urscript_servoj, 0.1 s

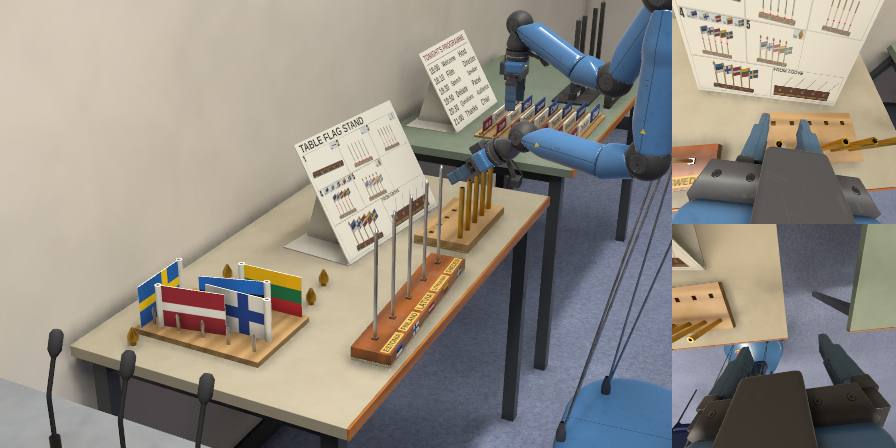R joints 20 21 95 0 -115 -20, 518 -373 1033, 0 0 -100, 0 -100 0, 94. L joints -20 -6 98 -8 -41 10, 551 60 955, 76 -19 -62, -24 -97 0, 40. Torso joints 817. Base. Camera -108 2367 1865, 36 -84 -40, -92 -39 -1
servoj([0.3447, 0.3598, 1.6530, -0.0002, -2.0102, -0.3445]) # right
rq_move(0) # right
servoj([-0.3573, -0.0966, 1.7133, -0.1317, -0.7198, 0.1671]) # left
rq_move(146) # left
set_torso([0.817])
set_base([0.000, 0.000, 0.0000])

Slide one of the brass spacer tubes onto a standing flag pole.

servoj([0.3443, 0.3604, 1.6517, -0.0003, -2.0098, -0.3443]) # right
servoj([-0.3548, -0.0862, 1.6263, -0.1409, -0.6440, 0.1794]) # left
set_base([0.000, 0.000, -0.0002])
